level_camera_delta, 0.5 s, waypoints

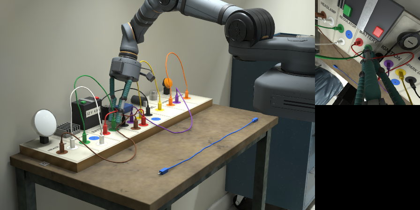R -132 522 1546, -17 89 -42, -64 22 74, 14. Base. Camera 585, 0 29 96, 100 -1 0

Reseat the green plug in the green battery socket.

R501506501501500499486 B500500500
